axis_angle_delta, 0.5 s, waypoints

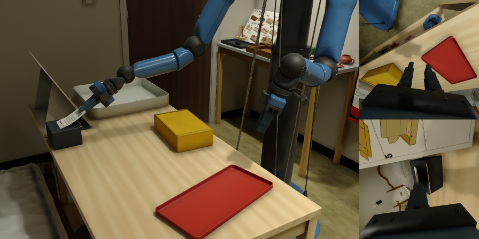R 643 -588 121, 74 -42 -53, -46 26 -85, 0. L 512 95 161, 12 -32 -94, 93 37 0, 30. Base. Camera 1586 433 663, -78 -48 -40, -52 85 0

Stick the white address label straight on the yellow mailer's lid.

right position: -3.9 5.4 6.9; rotation: -0.21 -0.71 -0.67 1.1; gripper: 0.1
left position: -0.3 -6.8 0.0; rotation: -0.04 0.01 -1.00 7.5
base: 0.0 0.0 0.0
